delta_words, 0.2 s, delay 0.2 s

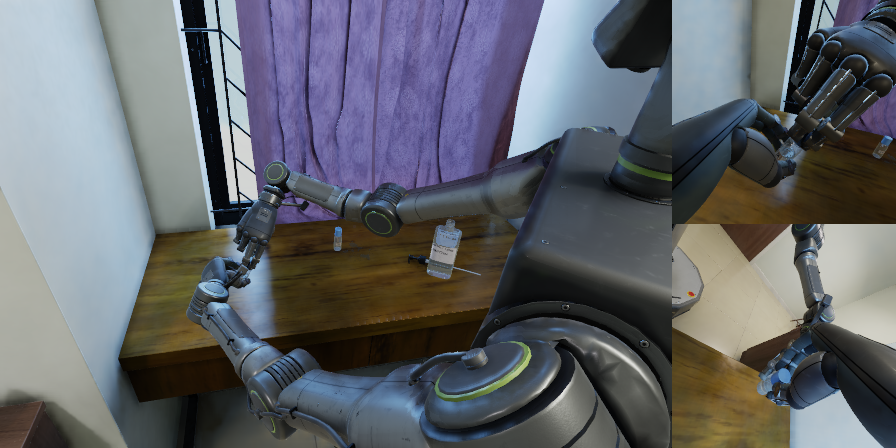R -213 677 844, -40 91 -9, -4 -11 -99, 16, tips 17 38 148, 28 73 149, 7 72 149, -12 51 67, -26 49 60. L -238 727 834, 40 68 62, 69 23 -69, 21, tips 18 -37 147, 28 -75 149, 7 -76 149, -12 -51 67, -26 -49 60. Camera 1638, 2 54 84, 100 -4 0

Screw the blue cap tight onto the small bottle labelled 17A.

R down 2 tipaway 0 close 15t501517495i498491497m500493497r500500500l500500500 L up 1 tipaway 0 close 15t504468488i498516495m499518493r500499500l500500500
